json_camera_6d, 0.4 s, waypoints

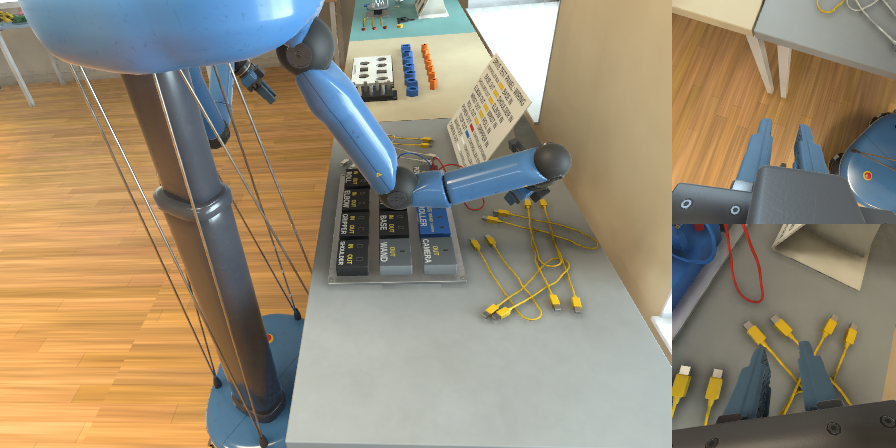R 451 -73 1184, 5 24 97, 81 -57 10, 30. L -230 -449 1677, 62 55 57, 9 66 -74, 25. Base. Camera 807, -9 -80 -60
{"right": {"position": [0.451, -0.073, 1.184], "rotation": [-0.579, -0.784, 0.226, 0.814, -0.571, 0.104], "gripper": 0.030}, "left": {"position": [-0.230, -0.449, 1.677], "rotation": [0.782, -0.509, -0.359, 0.091, 0.664, -0.742], "gripper": 0.025}, "base": [0.000, 0.000, 0.000]}

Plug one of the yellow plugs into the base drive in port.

{"right": {"position": [0.463, -0.045, 1.199], "rotation": [-0.592, -0.781, 0.200, 0.804, -0.553, 0.220], "gripper": 0.030}, "left": {"position": [-0.230, -0.449, 1.678], "rotation": [0.782, -0.509, -0.359, 0.091, 0.663, -0.743], "gripper": 0.025}, "base": [0.000, 0.000, 0.000]}
